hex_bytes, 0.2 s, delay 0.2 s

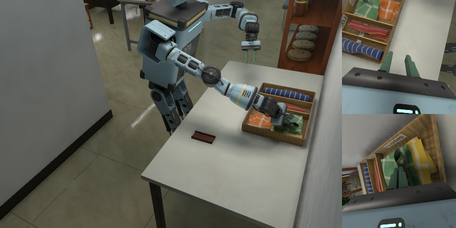R 547 951 1147, 64 72 26, -37 59 -72, 2. L 439 813 1588, -10 81 -58, -92 15 37, 34. Base. Camera 1825, -4 60 80, 100 7 0

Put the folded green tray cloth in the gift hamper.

7F283C8247AF8207D2FF2800800800800800800B03800800800
